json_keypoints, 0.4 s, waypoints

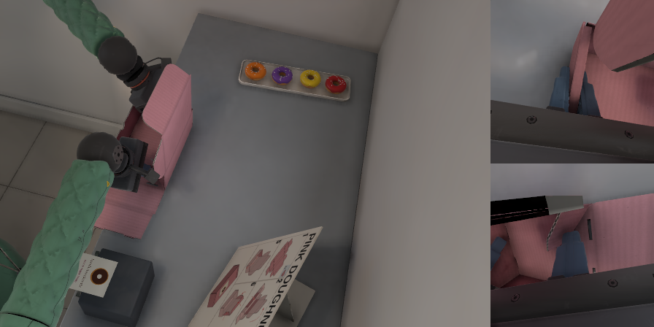R 683 155 839, 33 39 -86, -9 -89 -44, 0. L 710 341 830, 61 -11 -78, -18 -98 0, 9. Base. Camera 879 -497 1889, 2 56 -83, 99 8 8
{"right": {"points": [643.3, 107.7, 942.0, 684.0, 163.7, 843.5, 682.2, 145.9, 834.7]}, "left": {"points": [636.4, 355.1, 924.1, 707.1, 327.1, 830.1, 712.3, 355.7, 830.1]}, "base": [0.0, 0.0, 0.000]}

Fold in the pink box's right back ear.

{"right": {"points": [657.8, 152.1, 946.0, 709.5, 187.2, 843.0, 707.0, 166.5, 837.0]}, "left": {"points": [637.0, 354.7, 921.5, 707.7, 328.7, 827.2, 712.2, 354.1, 827.1]}, "base": [0.1, 0.0, 0.000]}
